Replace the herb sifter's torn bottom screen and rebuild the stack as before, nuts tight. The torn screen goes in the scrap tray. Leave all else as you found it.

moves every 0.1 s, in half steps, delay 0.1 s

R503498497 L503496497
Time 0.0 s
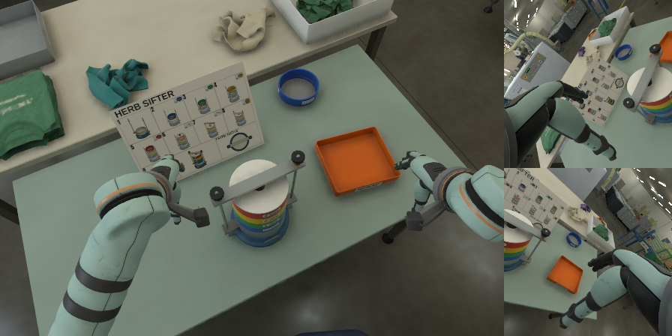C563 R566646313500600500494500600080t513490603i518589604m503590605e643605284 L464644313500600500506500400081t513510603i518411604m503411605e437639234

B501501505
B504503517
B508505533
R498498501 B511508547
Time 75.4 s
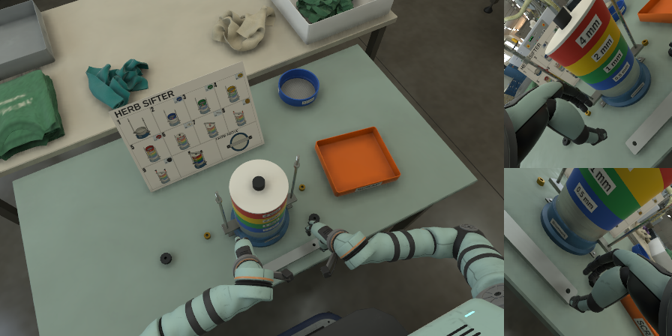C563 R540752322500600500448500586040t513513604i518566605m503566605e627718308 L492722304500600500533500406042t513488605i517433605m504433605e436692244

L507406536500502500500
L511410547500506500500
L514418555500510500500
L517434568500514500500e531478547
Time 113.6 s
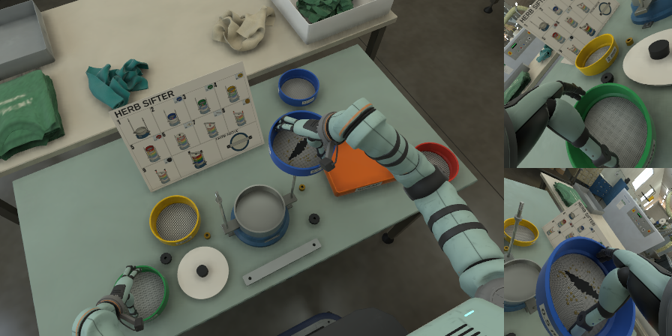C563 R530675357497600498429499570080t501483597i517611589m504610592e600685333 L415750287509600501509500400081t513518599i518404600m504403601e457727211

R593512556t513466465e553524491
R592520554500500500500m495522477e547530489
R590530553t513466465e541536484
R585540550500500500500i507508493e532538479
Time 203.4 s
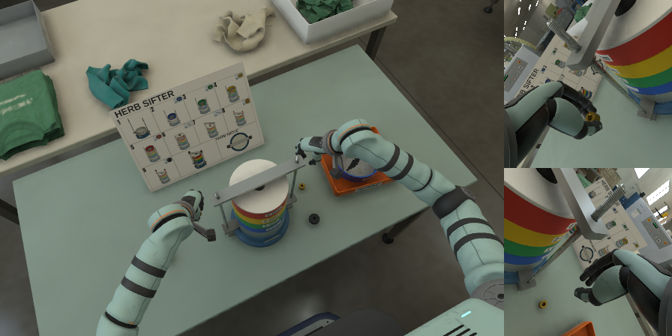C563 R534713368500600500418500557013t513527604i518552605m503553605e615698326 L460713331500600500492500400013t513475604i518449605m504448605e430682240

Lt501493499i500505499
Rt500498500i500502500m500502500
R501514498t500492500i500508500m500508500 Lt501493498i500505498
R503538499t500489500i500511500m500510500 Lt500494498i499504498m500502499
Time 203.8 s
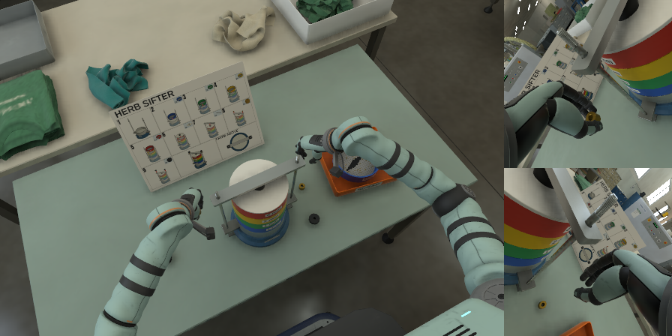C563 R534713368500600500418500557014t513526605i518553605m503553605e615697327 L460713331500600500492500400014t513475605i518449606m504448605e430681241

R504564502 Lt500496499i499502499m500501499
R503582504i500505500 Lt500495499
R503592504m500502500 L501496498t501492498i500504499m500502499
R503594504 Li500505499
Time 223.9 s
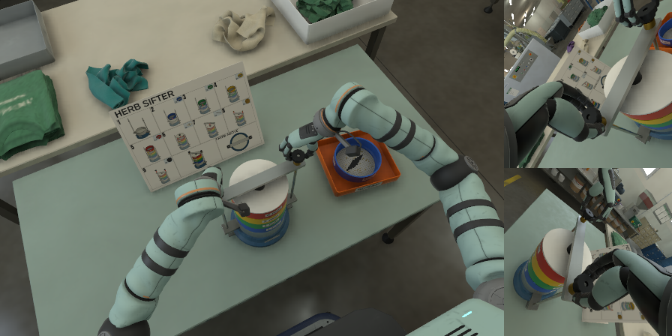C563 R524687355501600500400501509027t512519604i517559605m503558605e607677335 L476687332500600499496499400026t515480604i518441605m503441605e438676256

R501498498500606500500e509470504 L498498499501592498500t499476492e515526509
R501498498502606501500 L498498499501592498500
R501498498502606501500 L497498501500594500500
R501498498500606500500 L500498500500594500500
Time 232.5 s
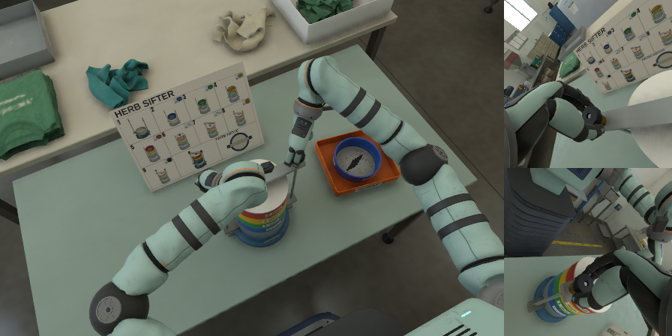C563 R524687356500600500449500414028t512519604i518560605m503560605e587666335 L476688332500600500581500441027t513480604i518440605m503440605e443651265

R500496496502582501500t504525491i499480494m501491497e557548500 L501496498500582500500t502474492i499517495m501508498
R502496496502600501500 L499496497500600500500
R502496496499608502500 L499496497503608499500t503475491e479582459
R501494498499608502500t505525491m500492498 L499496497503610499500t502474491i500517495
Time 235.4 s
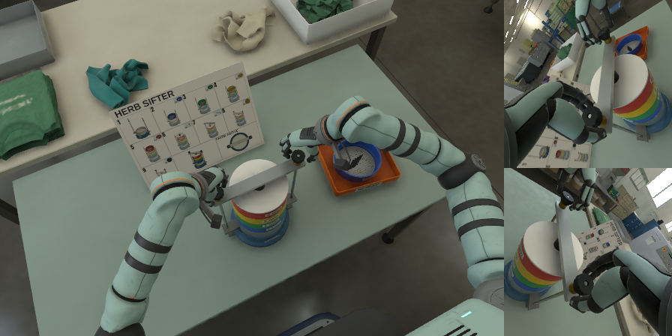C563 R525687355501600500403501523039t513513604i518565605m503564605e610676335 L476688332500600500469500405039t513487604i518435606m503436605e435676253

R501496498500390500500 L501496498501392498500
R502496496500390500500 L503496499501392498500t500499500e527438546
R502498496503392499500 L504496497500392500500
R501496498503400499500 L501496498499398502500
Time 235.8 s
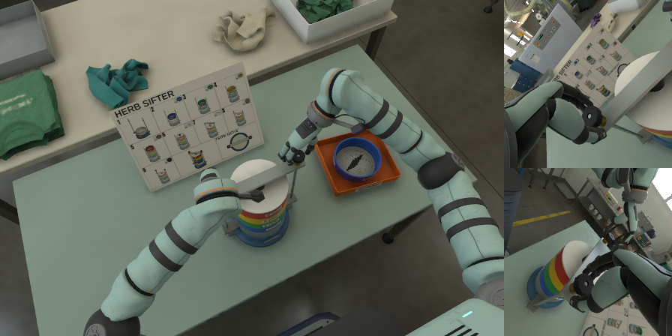C563 R525687355500600499418499443038t513514604i518565605m503564605e598673336 L476688332501600500549499413039t513487604i518435606m503436605e437663259

R500494500503438499500 L501494498501436503500
R501496498503478499500
hold
L502496496498500499500
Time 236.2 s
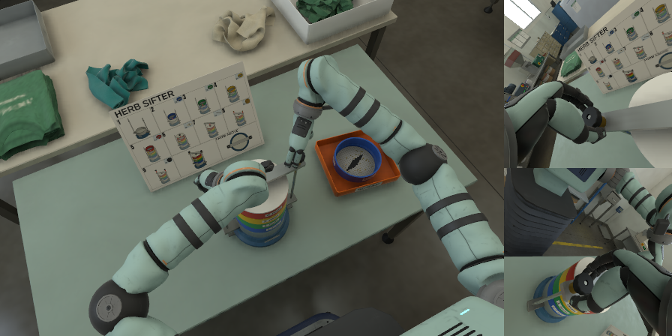C563 R524687356499600500454500411038t513514604i518565605m503564605e587666335 L476688332500600500584501446038t513486604i518435606m503436605e444650265

hold
hold
R501498498500502500500t500502501i500497500m500498501 Lt500497500i500503500m500502500
Rt500508501i500491500m500492501 L501496498500502500500t500492500i500509500m500508500
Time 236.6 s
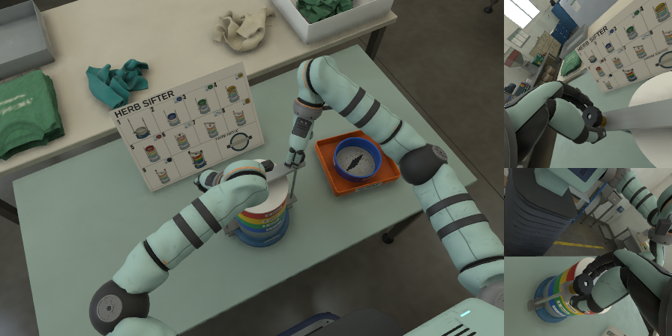C563 R524687356500600500454500411038t513514604i518565605m503564605e587666335 L476687332500600500584500446038t513486604i518435606m503436605e444650266

R502496496500502500500t500512500i500488500m500489500 Lt500493500i500507500m500507500
R502496496500506500500t500503499i499498499m500499499 L500498496502506501500t500492499i500505499m500502500
R502498496500530500500t501509497i499494498m500500498 L500498496500530500500t501484495i499509497m500503498
R504498497500558500500t502519494i499488496m500497497 L502498496500558500500t502475491i499515495m500506497e473568477
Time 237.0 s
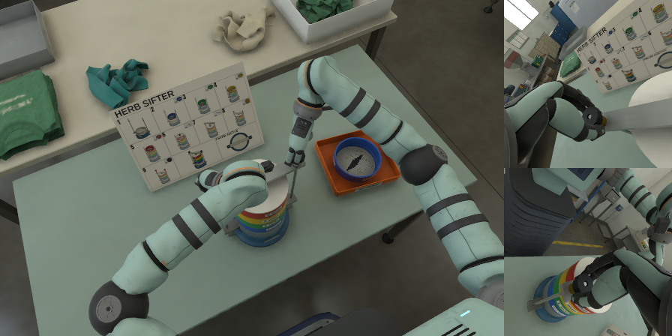C563 R524687355500600500452500413029t513518605i518560606m503559606e587666336 L476687332500600500583500444029t513482605i518440606m503441605e443651265

R502496496500584500500t503525492i499484495m500493497 L501498498500582500500t501475491i499516495m500507497
R501496498500602500500t503523493e565544497 L499498497500600500500t501474492i500518495m501509498
R501494498499608502500t504525492i499482495m501491498 L499496497501608498500i500517495
R501494498501608503500 L499496497501610498500
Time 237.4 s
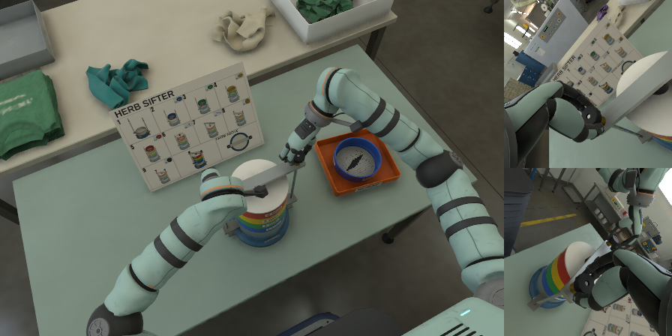C563 R524688356501600500411501455026t512520604i518560605m503559604e600675336 L476688332500600499538499407026t513480604i517441605m503441604e437666258

R501494498501608503500e547500498 L498498499503610499500t502474491e502554486
R502494496499608502500m500492498 L500498500503610499500
R502496496499608502500e511470505 L500498500500608500500
R501496498499608502500 L500498500500608500500
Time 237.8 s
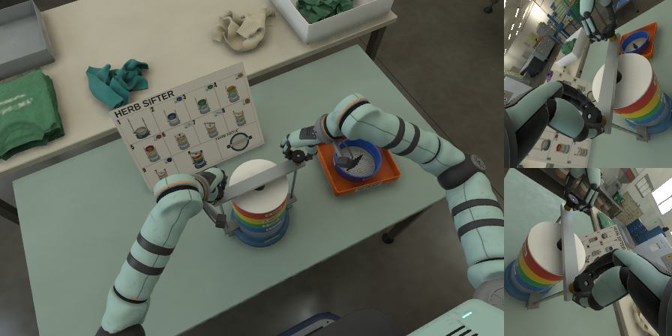C563 R525688355501600500411501545026t512520604i518559605m503559605e612672336 L476688332500600500447499415026t514480604i518441605m504441605e437677255

R499494497502608501500 L500496500501610498500e540488552
R499494497502608501500 L500496500501610498500
R501494498500608500500 L503498499500610500500
R501494498500600500500 L503496499500600500500
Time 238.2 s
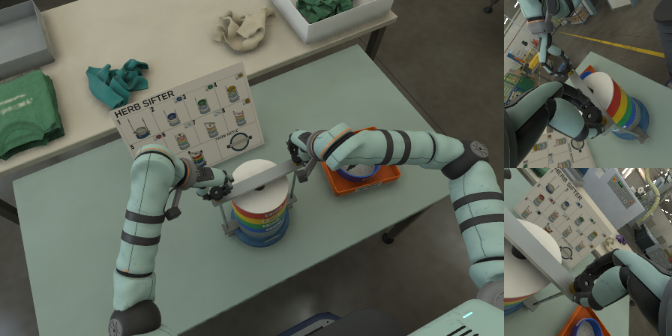C563 R524688355500600500464500593026t511520604i518559605m503558605e606662337 L476688332500600500404500472026t514480604i519441605m504441605e443674263

R500494500503564499500 L502496501500562500500
L503496499500522500500
Rt506525491i499482494
hold
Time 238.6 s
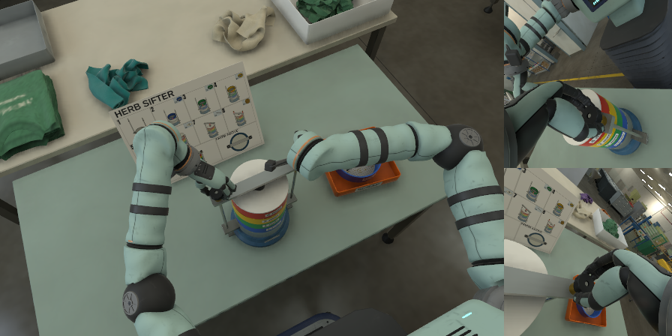C563 R524688355499600500512500599026t511520604i518559605m503558605e597650337 L475688332500600500402500520026t514480604i519441605m504441605e450666271

Rt505520494i499486496m500494498 Lt499480494i499513496m500506498
Rt501507499i500495499m500498500 Lt500493498i500505499m500502499
R501494498501494498500t499500500i500501500m500501500 L503496499500494500500t500501500i500499500m500499500
R501496498501468498500t499499500i500502500m500502500e520540505 L503496499500470500500t500501500i500499500m500499500
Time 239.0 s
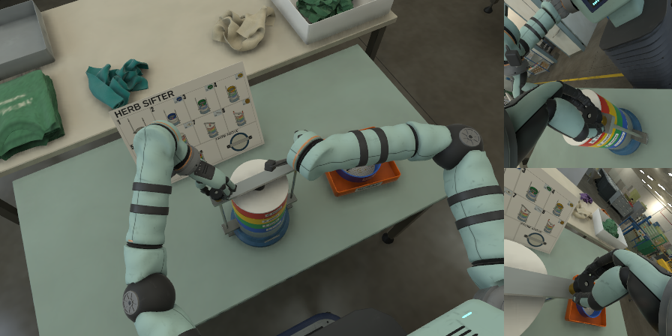C563 R524688355499600500511500599027t512519604i518559605m503558605e597650337 L475688332500600500402500520027t514480604i519441605m504441605e450666271

R501496498498440499500t500499500i500502500m500502500 L503498499500442500500t500501500i500498500m500498500
R504498497498416499500t500498500i500502500m500502500 L504498497500416500500t500501500i500498500m500497500e463550456
R504498497500400500500t500495500i500505500m500505500 L502496496500398500500t500505500i500495500m500495500
R504496497500392500500t501495500i500503500 L502496496500392500500i499496500m500497500
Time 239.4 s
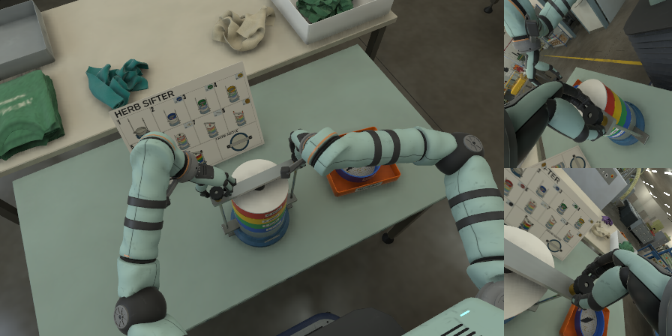C563 R524688355500600499470501595032t511517604i518562606m503561605e604661337 L476688333500600500402500479032t514483605i519438605m504439605e444673265

R503496499500390500500t501497500m501503500 L502496496502392501500t499503500i499498500e467518454
R503498499499390502500t501500500 L501498498503392499500
R502500501499392502500e490542493 L501498498501394498500t499500500
R500500500499392502500 L501498498501394498500t499499500e492470498
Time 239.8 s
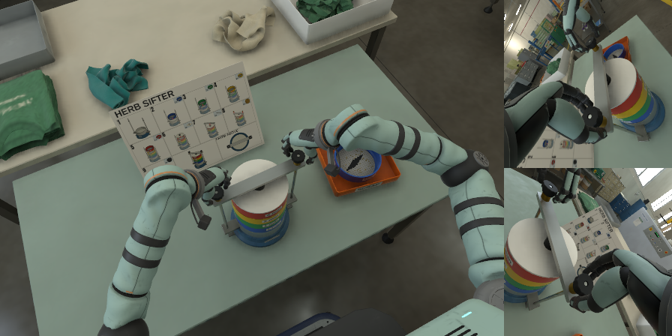C563 R525687355501600500410501543039t512513604i518565606m503565605e611674336 L476688332499600500450499413039t513487605i518435605m504436605e436677254

R501498498500392500500 L501498498500392500500
R501496498500392500500 L501496498500392500500
R499496497500392500500 L501494498502392501500
R499496497500392500500 L502496496500390500500
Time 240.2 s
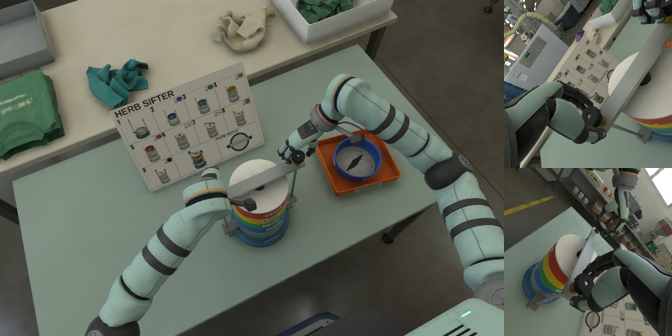C563 R525688356500600500412500453038t512514604i518565606m504565605e598673336 L476688332500600499539499408038t513486605i518435605m504436605e437663259

R501496498500398500500 L502496496500398500500
R501496498502438501500 L501494498502438501500
R502496496503480499500 L499492497500478500500e516488514
L502494496
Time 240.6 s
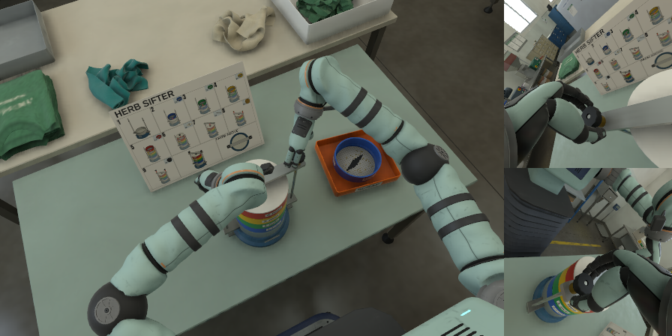C563 R524688356499600499452499412038t512514604i518565606m504565605e588666336 L476688333500600501583500445038t513486605i518435605m504436605e443650265

R502496496
Rt500503500i500497500m500497500 Lt500497500i500503500m500503500
R501498498t500509500i500491500m500491500 L501498498t500491500i500509500m500508500
Rt500505500i500495500m500496500 L501498498500502500500t500493500i500507500m500507500
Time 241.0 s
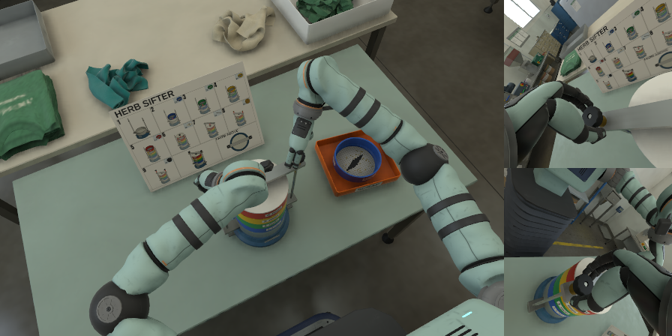C563 R524687355500600500454500411038t512514604i518564606m504564605e587665335 L476687332500600500584500446037t513486605i518436605m504436605e444651265

R502498496500502500500t501508499i499495499m500497499 Lt501492498i500505499m500502499
R502498496500506500500t502517496i499489497m500496498 L502496496500506500500t501483495i499509497m500503498
R501498498500530500500t503526491i499484495m500493497 L502498496500530500500t502474491i499515495m500506497
R501496498500558500500i499484495m500493497e541540502 L501496498500558500500t502474491m500507497
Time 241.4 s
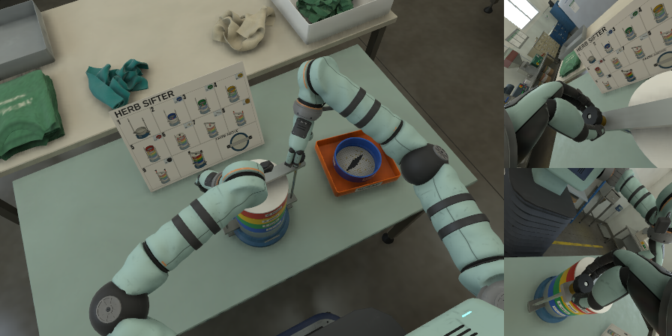C563 R524688356500600500449500414028t512519604i518560605m504560605e590667336 L476688332501600500581499441028t513481604i518440605m504440605e442654264

R502496496500584500500t503526491i499481494m500491497 L501496498500584500500t502474491i499517495m500509497
R502496496500600500500 L499496497502600501500
R502496496502606501500 L499496497502606501500
R501496498501608503500e560518495 L499496497500610500500m501508498
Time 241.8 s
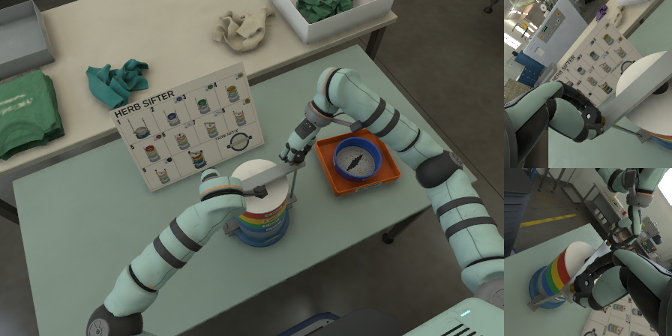C563 R524688356501600500407501464026t512520604i518560605m503559604e605675336 L476688332500600499528499404026t513480604i517441605m503441604e436670256

R501494498499608502500 L498496499501610498500e502554486
R501496498499608502500e529484500 L500496500501608498500
R501496498501608503500 L500496500501608498500
R501494498499608502500 L500496500501610498500
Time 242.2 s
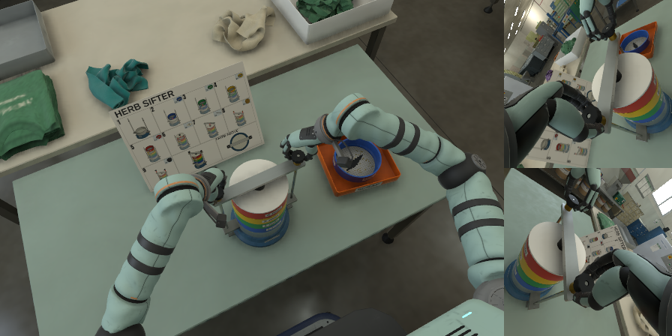C563 R524688355501600500407501536026t511520604i518559605m503558604e611674335 L476688332499600499457499410026t514480604i517441605m503441605e436677254

R501496498500608500500e464448510 L500496500501608498500
R501496498500608500500 L503496499501608498500t499475492i500517495
R501494498500610500500 L503496499500610500500
R501494498500602500500 L504494500500602500500
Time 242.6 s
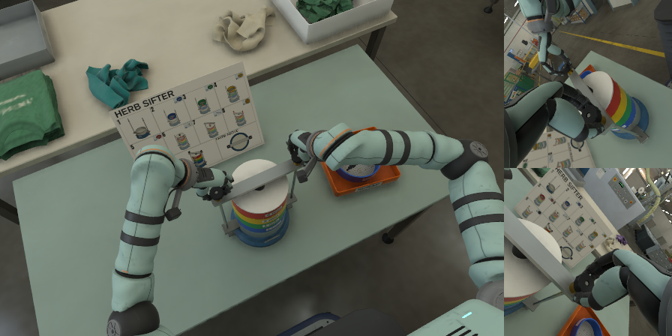C563 R524688355500600499473501596026t511520604i518559605m503558604e602657337 L475688332500600500402500481026t514479604i517441605m503441605e446671266

R502494501502564501500 L504494500500564500500
hold
R503494499t506527490m501493498
hold
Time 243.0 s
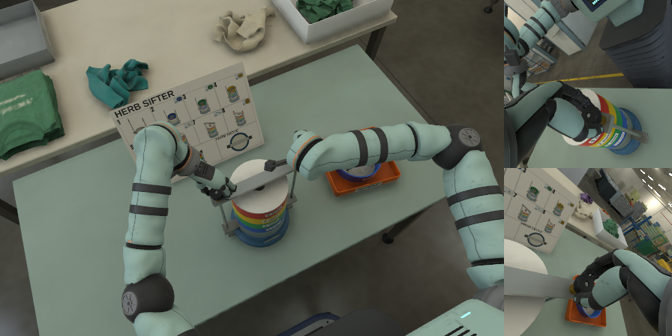C563 R524688355500600500511500599026t510520604i518559605m503558604e597650337 L475688332500600500402500520026t513480604i518441605m504441605e450666271

Rt504521494i500487496m500494499 Lt500481494i499513496m500506498
Rt501507498i500495499m500498499 Lt500493498i500504499m500502499
R503496499500494500500t499499500i500501500m499500500 L504494500500494500500t500501500i500499500m500499500
R501496498500468500500t499499500i499501500m500501500 L504496500500470500500t500501500i500499500m500499500e490524489
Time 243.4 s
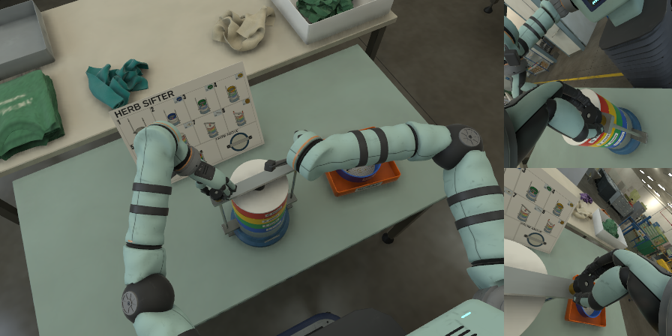C563 R524688355500600500511500599027t511519604i518559605m503559605e597650337 L475688332500600500402500520027t513480604i518441605m503441605e450666271

R501496498498440499500t499499500i499502500m500502500 L504496497498440499500t500502500i500498500m500498500
R504498497498416499500t500499500i500502500m500503500 L502496496498416499500t500501500i500498500m500497500
R502498496500400500500t500495500i500505500m500505500 L502496496500400500500t500505500i500495500m500495500
R504498497500392500500t501495500i500503500e546580491 L502496496500392500500i500496500m500497500e463536447
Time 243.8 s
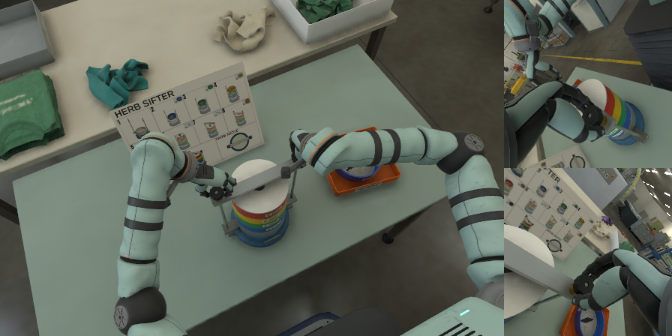C563 R524688355500600499470501595032t511517604i517562605m503561605e604660338 L476688332499600499402499479032t513483604i518438605m504439605e444673265

R504498497499390502500t502497500 L502496496503392499500t500503500i499499500
R502498501499392502500t502500500 L501498498503392499500
R500498500499392502500e487538494 L501498498501392498500e481484480
R501500498499392502500 L501496498501392498500
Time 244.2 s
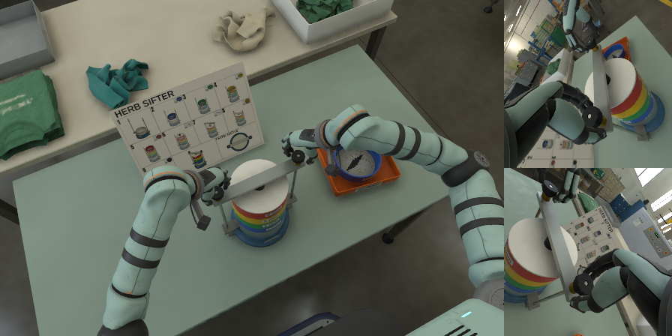C563 R525687355501600500410501543039t512513604i517565605m503565605e612674336 L476688332499600500450499413039t513487604i518435605m504436605e436677254

R501498498500392500500m501500500 L501498498500392500500t500499500
R501496498500392500500 L501496498500392500500
R501496498500390500500 L503496499500392500500e527438546
R499498497500392500500 L503496499500392500500
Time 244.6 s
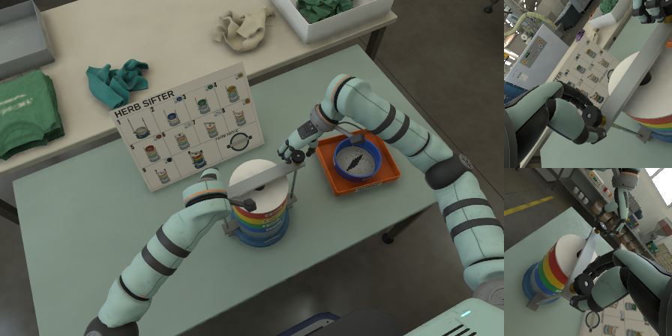C563 R525688355500600500408500462038t513514604i517565605m504565605e603675336 L476688332500600499530499405038t513486604i517436605m504436605e436666256

R499496497500400500500 L501494498502400501500
R501494498502438501500 L501492498501438503500
R502496496503480499500 L502494496499478502500
hold
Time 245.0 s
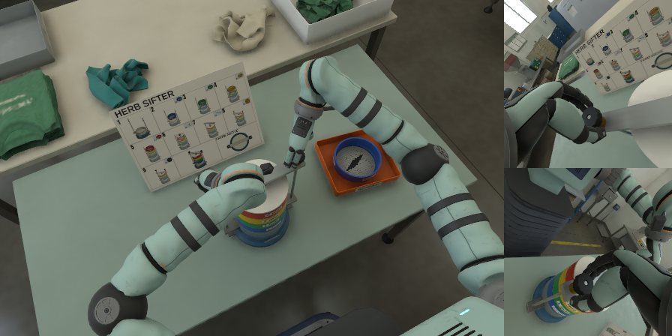C563 R524688356499600499453499412038t513514604i517565605m504565605e588666336 L476688333500600500583500444037t513486604i517436605m504436605e443651265

R502496496
Rt500503500i500497500m500498500 Lt500497500i500503500m500502500
Rt500508500i500492500m500492500 Lt500492500i500508500m500508500
R501498498500502500500t500512500i500488500m500488500 L501498498500502500500t500491500i500509500m500509500
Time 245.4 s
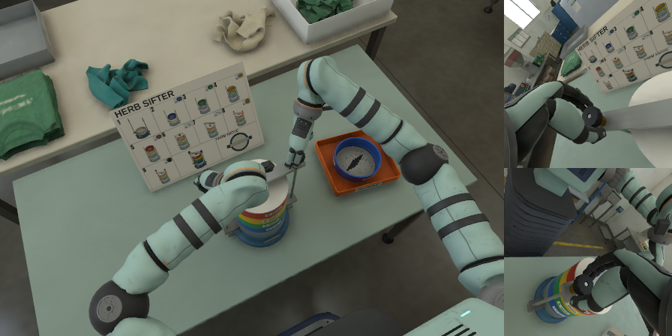C563 R524688355500600500454500411036t513515604i517563605m504564605e587665336 L476688332500600500584500446035t513485604i517437605m504436605e444650266

Rt500507499i500496499m500498500 Lt500493499i500504499m500502500
R502498496500506500500t501515496i500491497m500498498 L502496496500506500500t501484496i500509498m500502499
R503498499501530498500t503525492i499485495m500496497 L502498496500530500500t502475491i500515495m500505497
R501498498500558500500t503525491i499484495m500494497e539538501 L501498498500558500500t502475491m500507497
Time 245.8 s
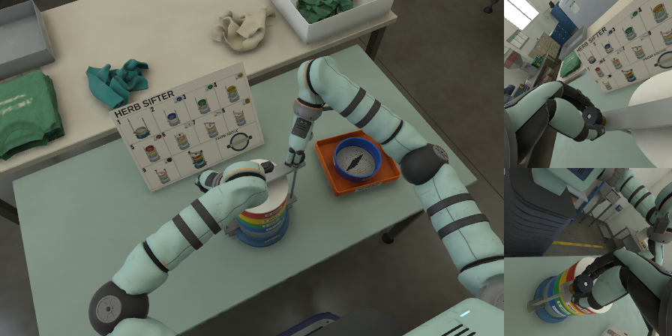C563 R524688355500600500451500413029t512519605i518560605m504560605e588666336 L476688332500600500583500444028t513481605i518440605m503440605e443651265

R502496496502582501500t503526491i499481494m500491497 L499496497501582498500t502474491i499519494m500509497e469586463
R502496496500600500500t503523492i499483495m500492498 L499496497501600498500
R499496497499608502500t503525491i500481494m500491498 L499496497500608500500
R501496498501608503500e559518497 L499496497502610501500
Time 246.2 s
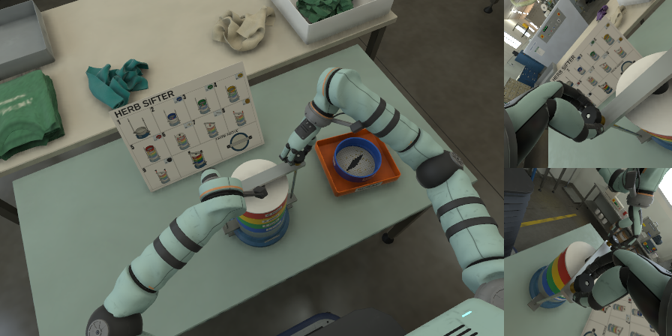C563 R525688356501600500411501455026t512520604i518560605m503559604e601674336 L476688332501600499537499407026t513480604i517441605m503441604e437666257

R501496498501608503500t503526491i499482495m500493498 L498496499503608499500e500552485
R501496498500608500500 L498496499501608498500
R501496498500608500500e508468506 L500496500501608498500e522520524
R501496498499608502500 L500496500501610498500
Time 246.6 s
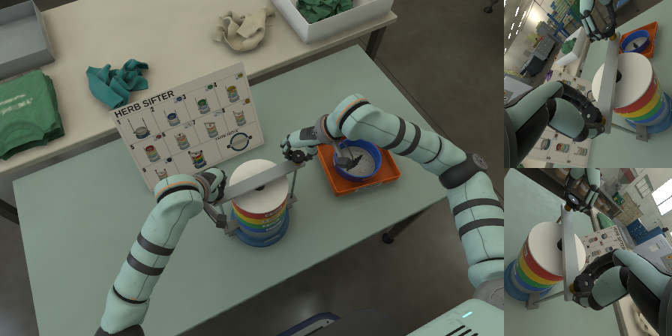C563 R525688355501600500411501545026t512520604i518560605m503559605e612672336 L476688332500600499448499415026t514480604i517441605m503442604e437678255

R500496500499608502500 L500494500500610500500
R500496500500610500500 L503494499500608500500
R501496498500610500500 L503494499500608500500t499474491
R501496498502602501500 L503494499500602500500
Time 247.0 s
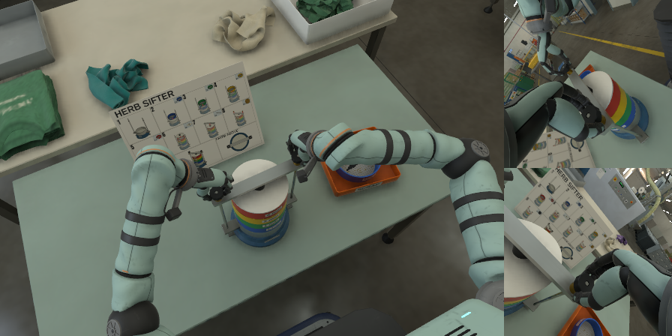C563 R524688355500600499473501596026t512520604i518559605m503558605e602657337 L475688332500600500402500481025t515479604i517441605m503442604e445671266

R502494501502562501500 L503492499500564500500
R503494499500522500500 L504492500500522500500
L504492500
hold
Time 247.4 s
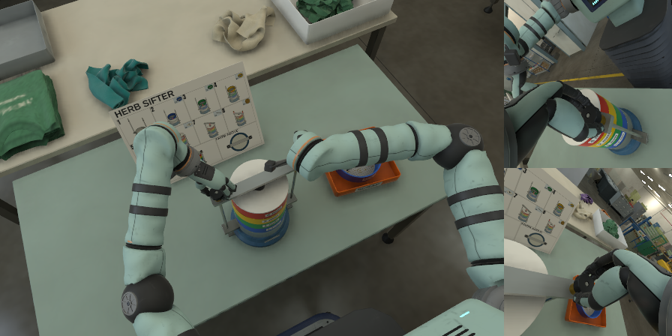C563 R524688355500600500512500599026t511520604i518559605m503558605e597649337 L475688332501600500402501520025t514479604i517441605m503442604e450667271

Rt504520494i499486496m501494498 Lt499481494i500514496m501506498
R503496499500498500500t501507499i500495499m500498500 L504492500499498502500t499493499i500505499m500502500
R503496499500492500500t500499500i500501500m500501500e499520502 L504494500499492502500t500501500i500499500m500499500
R503496499500470500500t500499500 L503494499500470500500t500501500i499499500m500499500
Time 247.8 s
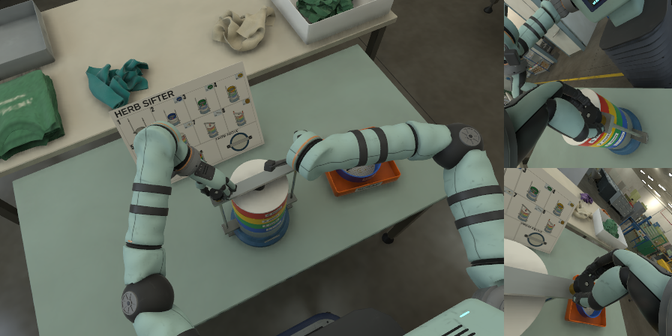C563 R524688355500600500509500600028t511518605i518560605m503559605e597651337 L476688332500600500402500518028t514481605i518440605m503441605e450667271

R503498499500442500500t500499500i500502500m500502500 L503494499498442499500t500501500i499498500m500498500e477536474
R502498496500416500500t499499500i500502500m500503500 L504496497498416499500t500501500i499498500m500497500
R502498496500400500500t500495500i500505500m500506500 L502496496500398500500t500505500i500496500m500495500
R504498497500392500500i500504500m500504500 L502496496502392501500m500497500
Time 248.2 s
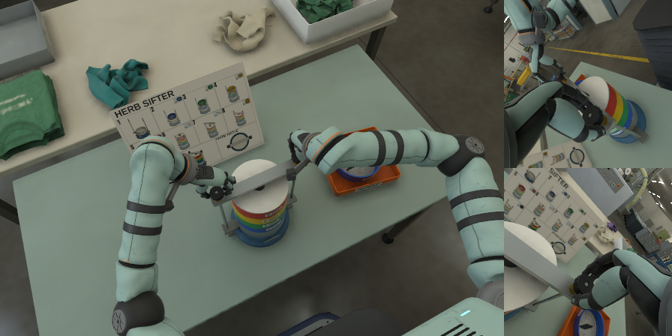C563 R524688355501600500452501588034t511516605i518563606m503562605e607665337 L476688333499600500409499459034t514484605i517437605m503438605e442675261

R503498499500390500500t501497500i500502500m501502500 L502496496500392500500t499503500i501498500e467518454
R503498499499390502500 L502498496501392498500m501499500
R500498500499392502500t501501500e490540493 L503498499501392498500
R500498500499392502500 L501498498500392500500t499499500e492470498
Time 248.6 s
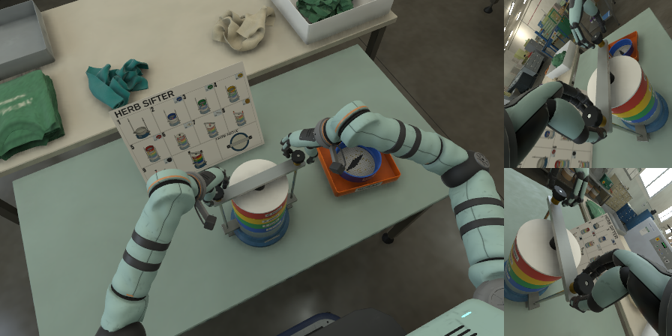C563 R525688355501600500406501533039t512513605i518565606m503564605e612673336 L476688332500600499459499409039t513487605i518435605m503436605e436677254

R501498498499390502500 L501498498500392500500
R501498498500392500500 L501496498503392499500
R501496498500392500500 L501494498502392501500
R500496496500392500500 L504496497500392500500
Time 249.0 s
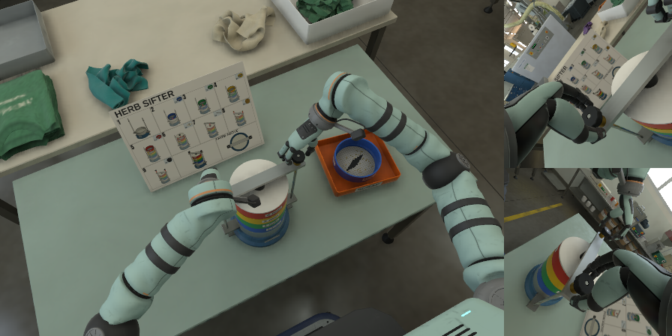C563 R525688356500600500412500452038t513514605i518565606m504564605e603675336 L476688332500600500540500408038t512486605i518435605m504435605e436667256

R499496497502400501500 L504496497500398500500
R501496498503438499500 L501494498500436500500
R502494496504478497500 L499492497499478502500
hold
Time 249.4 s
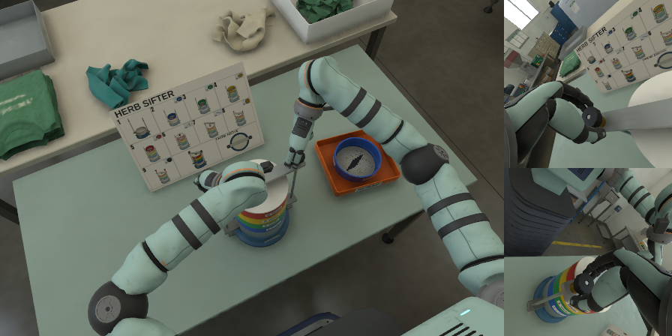C563 R524688356499600500454499411038t513514605i518565606m504564605e588666336 L476688333500600500584500446038t512486605i518435605m504435605e443650265

L502496496500500500500
R501498498500502500500t500503500i500497500m500498500 Lt500497500i500503500m500502500
Rt500509500i500491500m500492500 L501498498500502500500t500491500i500509500m500508500
R501498498500502500500t500507500i500492500m500493500 Lt500489500i500512500m500511500
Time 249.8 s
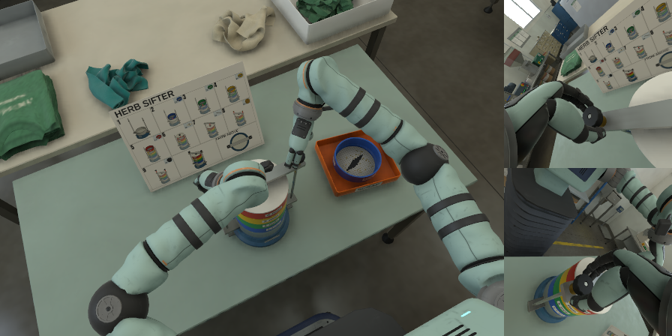C563 R524688356500600500454500411036t513515605i518564606m504564605e587665336 L476688332500600500584500446036t512485605i518437605m504436605e444649265

R502498496t501508499i500495499m500498500 L502498496500502500500t500497499i500501499m500499500
R502498496500506500500t501515496i499491497m500498499 L502498496500506500500t501489497i499504498m500499499
R501498498500530500500t502523492i499486495m500495497 L502498496500530500500t502479493i499511496m500502498e485542489
R502498496500558500500e539538503 L501498498500558500500t502474491i499516495m500506497
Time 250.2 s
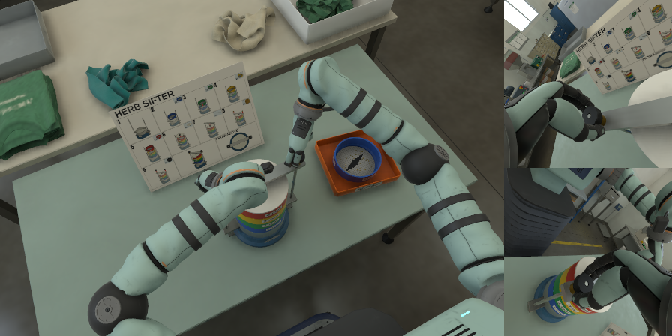C563 R524688356500600500449500414028t512519604i518560605m504560605e588666336 L476688332500600500581500441029t513481604i518440605m504439605e443650265

R502496496500582500500t503524492i499483495m500492497 L499496497500582500500t502476492
R501496498500600500500t504525492i499482495m500492498 L499496497500600500500t502475492i500518495m500509498
R501496498500608500500t504526491 L499496497501608498500m500508498
R501496498499610502500e560516495 L498496499501610498500
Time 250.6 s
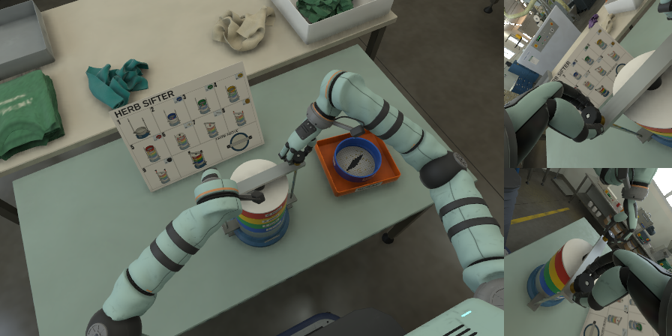C563 R524688356501600500407501464026t512520604i517560605m503559604e601674336 L476688332500600499528499404027t513480604i518441605m503440604e437666258

R501496498501608503500 L498496499503608499500e500552485
R501496498502608501500 L500496500503608499500
R501496498499608502500e508468506 L500496500501610498500
R501496498499608502500 L500496500501610498500
